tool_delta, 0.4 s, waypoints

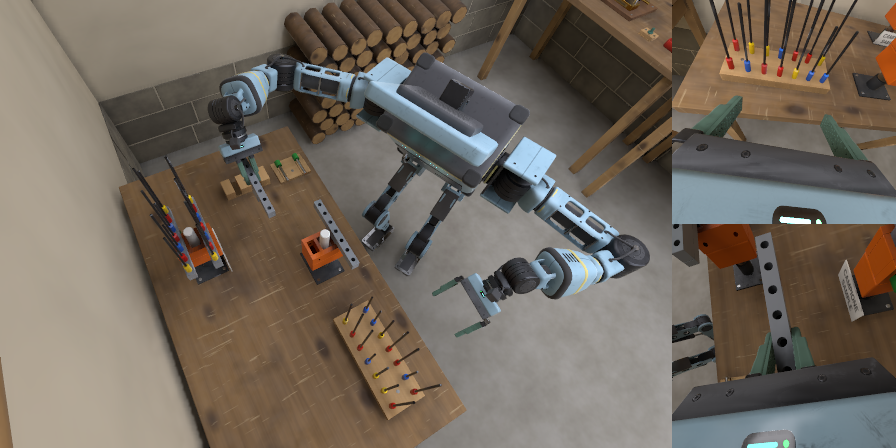R -186 935 638, 31 79 -53, -87 1 -49, 22. L 374 982 256, -75 57 -32, -39 0 92, 110. Base. Camera 1876, 6 88 47, 100 -7 0

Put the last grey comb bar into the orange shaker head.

R591472529499500499479 L500500500 B500500500
